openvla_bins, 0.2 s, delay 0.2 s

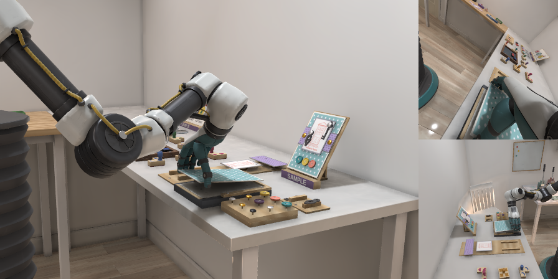R -37 93 1189, -9 98 17, -48 -19 86, 96, tips 15 -22 118, 21 116 118, 4 115 120, -12 116 117, -28 107 100. Base. Camera 379, 1 -98 -20

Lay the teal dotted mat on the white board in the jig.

128 131 129 128 128 128 255 128 128 128 128 128 128 128 128 128 128 128 128 128 128 128 128 128 128
